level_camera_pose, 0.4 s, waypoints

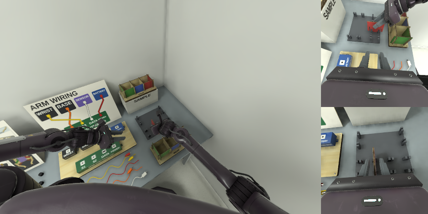R -34 677 408, -37 73 57, 84 0 54, 29. L -212 598 293, 61 69 39, 54 0 -84, 29. Base. Head 11 50. Camera 749, 0 77 64, 100 0 0
R491669352463573557584500554029 L447650323561569539554500416029 B500500500 E500500

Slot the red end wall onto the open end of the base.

R491670352463573557584500554000 E499500
